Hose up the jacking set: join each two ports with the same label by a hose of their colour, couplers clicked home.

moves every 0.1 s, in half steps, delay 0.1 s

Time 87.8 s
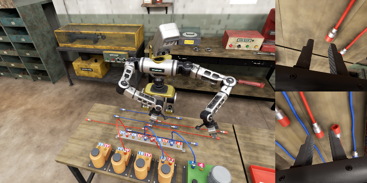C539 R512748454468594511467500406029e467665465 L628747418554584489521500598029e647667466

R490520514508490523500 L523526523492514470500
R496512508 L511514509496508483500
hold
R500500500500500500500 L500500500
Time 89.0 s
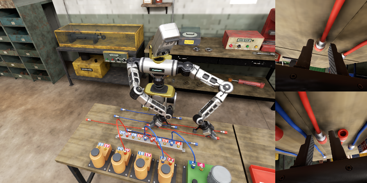C539 R511760456437575517474500403029e488681468 L632759422566573481528500596029e643673461

R500506500 L500506500
hold
hold
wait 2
R508486494496508486500 L494482494504494514500
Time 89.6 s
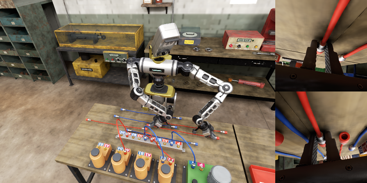C539 R511760456436575517474500403016e488682469 L632760422566573481528500596016e643673461

R519470489492518470500 L485460488508488530500
R530456484484526455500 L476438478511482545500
R540448480477530448500 L468426471512478557500
R548448475473532446500 L463424462510476565500
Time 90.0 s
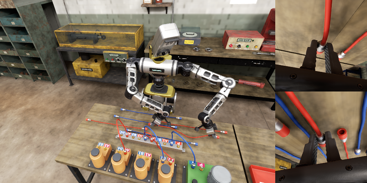C539 R517752453465592516457500409016e472675466 L627748417541591494515500599016e649665467

R555452470469534446500 L461430456506476566500
R560458467465534448500 L458440449503476565500
R563464465464534450500 L454448442501476567500
R568472462461534452500 L450460432500476565500
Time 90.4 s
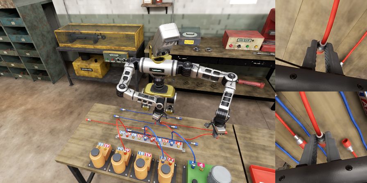C539 R530742446506600495436500423016e459672468 L618734406493600500497500600016e651662470

R570476458457532457500 L446470423496476563500
R573480454454532461500 L444478417491476559500
R572482449454532463500 L444480412491474554500
R566486441454530468500 L440482410491474547500e467520462
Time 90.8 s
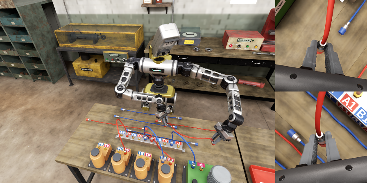C539 R546738436530586459419500442016e459679470 L607729388451587490479500598016e646665463

R556492429458528473500 L439486409488472539500e464520457
R539502411466522482500 L438488407488472529500
R525508397475516488500 L436490408491472523500
R513510393487510494500 L432494413494470516500
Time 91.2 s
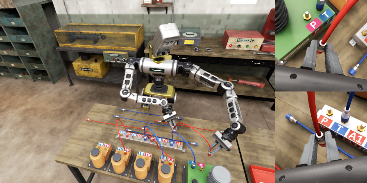C539 R555737418533567434410501456016e468687471 L593726368436571471459500591016e637670453

R509508402494504499500 L432498423495470511500
R510504426497502499500 L443498444496476505500
R510500450 L459498467498484501500
R505500475 L479498487500490500500
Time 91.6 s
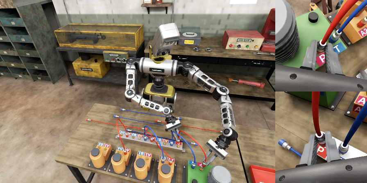C539 R558738402533565432409501458016e477686470 L581725355439567458444500583016e628673447

L493500497
hold
hold
hold
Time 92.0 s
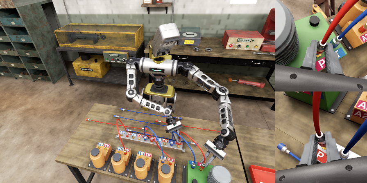C539 R558738401533565431409501458016e477686470 L581725354439567457442500582016e628673447

R500500500
hold
hold
R500508500494500499500 L500508500501500497500
R498518501491500497500 L500516500502502496500e491496494
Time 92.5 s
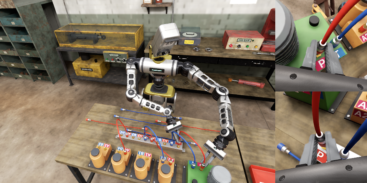C539 R558738401533564431409500458016e477687470 L581726354440567457442500582016e628673447

R498520501 L500516500
R498514501497500499500 L500512500502500499500
R501512502 L499516503
R500514500 L501516502
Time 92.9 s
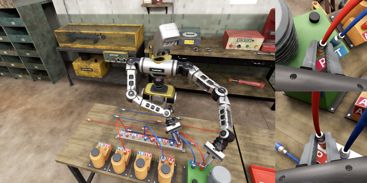C539 R558742401533561428409500458016e477690472 L581729355440569459443500582016e626673446

R500510500
L500502500
hold
hold
R500518500503500501500 L501518502501500497500
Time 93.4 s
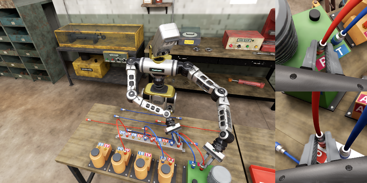C539 R558743401533562429409500458016e478691472 L581730355440569459443500582016e626674446

R499536503504500502500 L501536502502500496500
R498548504507500503500 L502548503504500495500
R496562505512500504500e517510503 L505562504508500490500
R496566505 L505566504
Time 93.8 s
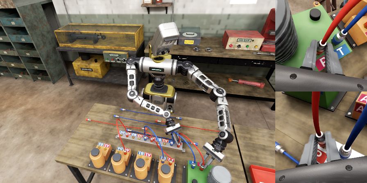C539 R558744401534560427410499457016e479692473 L581731355441568457442502581016e624675445

R498562504515502504500 L504562502
R498540501511502502500 L501540502508504494500
R500516500508502502500 L498518501504504499500
R500510500507502500500 L497510499
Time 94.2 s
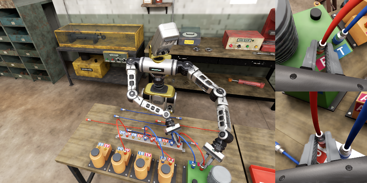C539 R558745401534560428410500457016e478692472 L581732355440568457442501582016e626676446

R500506500 L497508499
L497506499
hold
hold
R500504500503502501513 L498504501502502499513
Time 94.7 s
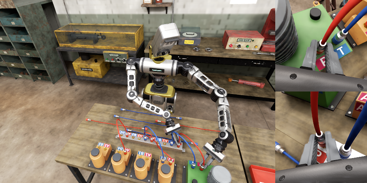C539 R558745401534560428410500457016e478692472 L581732355440568458442500582016e626675446

R500502500 L500502500
L500500500
hold
hold
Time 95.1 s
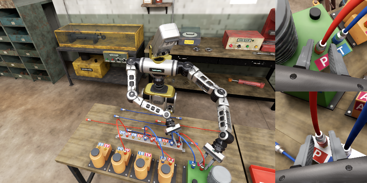C539 R558745401533561428409500458029e478692472 L581732355440569459443500582029e626675446

hold
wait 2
R494490516 L518490517502502496500
R488478537501498502500 L541482535506504491500
R485470560e455484497 L563482559513512479500e549460527
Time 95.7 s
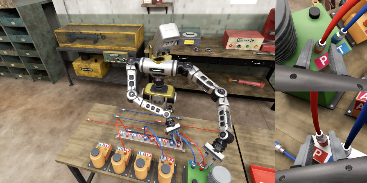C539 R557743403533562428409500458029e474691472 L584730357442571460444500583029e630673448

R489466580503498501500e453476495 L576492577519518471500e548454528
R490472593507496503500e459478496 L581500585520522462500
R494480598511492505500e467484498 L581508588523524458500
R487492595518486509500e467480498 L578512587520526455500
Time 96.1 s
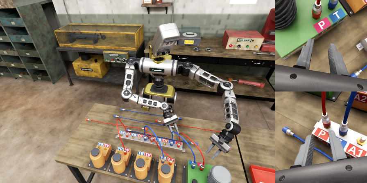C539 R555737421534564431411500455029e465687471 L600729374456587477456501590029e640664455

R476500590527480515500e468466495 L578516587519526453500
R466506583537472523500e467452491 L576518589518526452500
R458510574541468528500e473444489 L575520587514526449500
R455512566541466533500 L574520585513528448500
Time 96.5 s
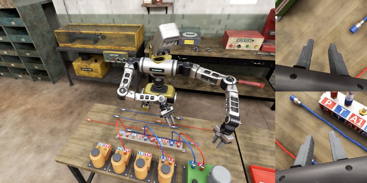C539 R549737440534581453419500441029e458677470 L616732393487599496473501596029e646660463

R453516563541464535500 L574522585510528447500
R455520559538464539500 L574526585508526447500
R460524556536464543500 L573530584505526446500
R465530552534464544500 L572532582504528445500
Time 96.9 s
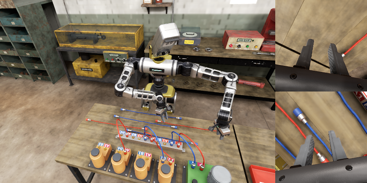C539 R539740453517598486438499422029e461669467 L632738412526596501494501600029e651660471

R468534550530464545500 L570536579500528442500
R471536543526466545500 L565540572495528443500
R478534536521468542500 L559540564493528447500
R486528526515476533500 L544534548492522460500
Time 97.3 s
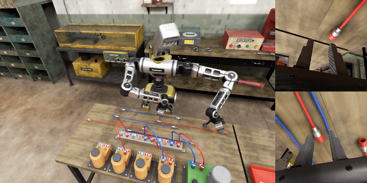C539 R532747463484598507461500408029e475670465 L646746428563577491515500599029e653662475

R492522517508484523500 L526526528494516473500
R496512508503492512500 L511514512496508486500
hold
L500500500
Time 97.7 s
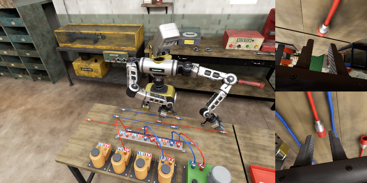C539 R530751466468594510471500404029e481671465 L651750434574564481525500597029e652664474

hold
hold
hold
Re497512502
R501500502e488536508
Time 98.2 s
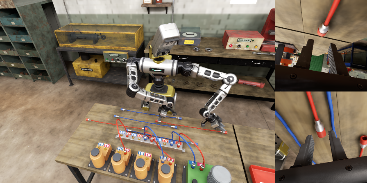C539 R530751466469594510471500404029e481672465 L651750434574565481524500597029e652664474

Re483556514
Re483560518
Re486558522
R499504498501500504500e500552522 L500504500
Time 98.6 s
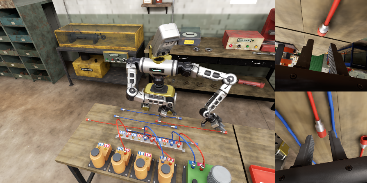C539 R531751467469595510471500404029e477685469 L651750434574565481524500597029e653664474

R500522500507498524500e548528514 L503520501502502499500
R502538503512496540500 L504538499501504497500
R504538502509496535500 L503542498
R501530502505498518500e543522517 L500532500
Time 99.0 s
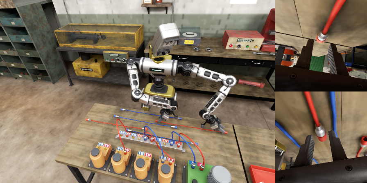C539 R531758467449585515473500404029e491690473 L652757434574564480526500597029e650667471

R498520501e512522514 L498518501
R500514500500500500471e499516510 L498512501500500500471
Re501508504
L500502500
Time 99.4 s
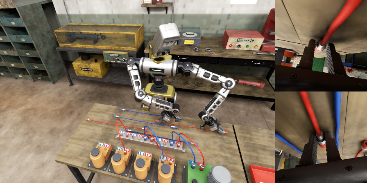C539 R531760467446583515473500404016e493693475 L652760434575563480526500597016e649669469

hold
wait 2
R494478494496504486500 L482486498503492512500
R487450487490510471500e416468472 L462470497506480527500
R472422480484516458500e378438466 L437454496506470542500
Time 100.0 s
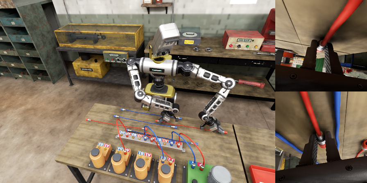C539 R530757466453587514471500404016e484690472 L649758434571569484522500598016e651666471

R461408478481520450500e357424478 L422448495506462549500
R450406476480522448500e342436505 L413450493502460554500
R442410471478520450500 L408458492498460554500
R434418470475520449500e346482565 L402466491495460554500
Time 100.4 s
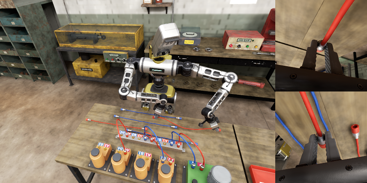C539 R521738461489599505457500410016e452677472 L632747432543590502494501600016e653661476

R427424467472520451500e354494588 L400472490491462552500
R419432465473520456500e367496606 L397478490487462549500
R413438464472518458500e383492620 L396484488485462549500
R411442461471518460500e401490629 L395490486481462547500
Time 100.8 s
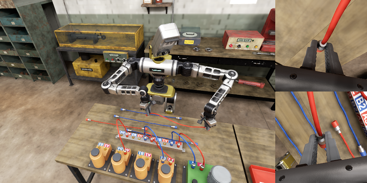C539 R505722453524596483444500417016e422676494 L610741430505600501465500594016e654660477

R412444455469520461500e423488629 L392492486478462543500
R419444444467522462500 L392492486477462537500
R427446431467524465500 L391494484476462533500
R447452413467526469500 L389496485476462528500
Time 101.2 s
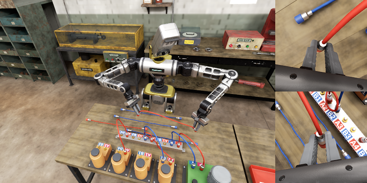C539 R487709442546578457432500427016e409673518 L587739426477596482440501580016e653661475

R468460399471526474500 L387496486476460526500e466518439
R498472389479524483500 L385496486478458522500e445528419
R522486386486524490500 L384494481480458516500e424550409
R540498387491522494500 L386498478482456512500e401564405
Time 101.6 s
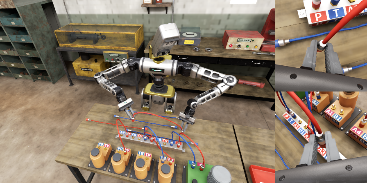C539 R482701420547560435419500441016e413678510 L561739423470586458419501559016e642668458

R549510390495520496500 L392498469483452511500e381564412
R550528394496520498500 L406496453486450507500
R546550404496518498500 L422498444489450505500
R539578426497512499500 L450498447492460503500
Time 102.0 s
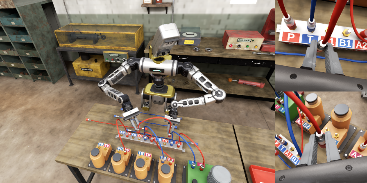C539 R492705397539556427412500453016e428685492 L539738414484578440404500526016e616680442

R530598444498506501500 L476498461496474501500
R529600447e561532469 L493498478500486500500
R531586443500502500500e566520463
R530556448e559508463
